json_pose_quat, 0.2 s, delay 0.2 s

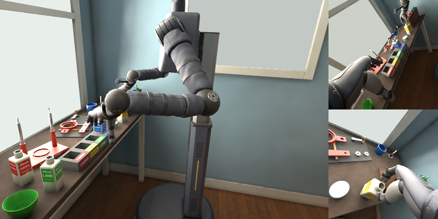R 400 -206 925, 0 0 -100, 77 -64 0, 39, tips 15 20 124, 24 73 125, 6 74 125, -10 40 66, -22 39 60. L 291 432 1015, 18 -19 -96, -65 72 -26, 96, tips 15 12 123, 21 -106 124, 4 -106 125, -13 -107 122, -28 -104 102. Base. Camera 25 1127 1362, 6 -94 -33, -100 -8 4
{"right": {"position": [0.400, -0.206, 0.925], "rotation": [0.001, 0.906, 0.424, -0.001], "gripper": 0.039, "thumb": [0.015, 0.020, 0.124], "index": [0.024, 0.073, 0.125], "middle": [0.006, 0.074, 0.125], "ring": [-0.010, 0.040, 0.066], "little": [-0.022, 0.039, 0.060]}, "left": {"position": [0.291, 0.432, 1.015], "rotation": [0.048, -0.356, 0.925, -0.123], "gripper": 0.096, "thumb": [0.015, 0.012, 0.123], "index": [0.021, -0.106, 0.124], "middle": [0.004, -0.106, 0.125], "ring": [-0.013, -0.107, 0.122], "little": [-0.028, -0.104, 0.102]}, "base": [0.000, 0.000, 0.000]}

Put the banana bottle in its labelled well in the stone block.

{"right": {"position": [0.399, -0.207, 0.917], "gripper": 0.034, "thumb": [0.015, 0.022, 0.125], "index": [0.024, 0.072, 0.125], "middle": [0.006, 0.073, 0.126], "little": [-0.021, 0.039, 0.060]}}
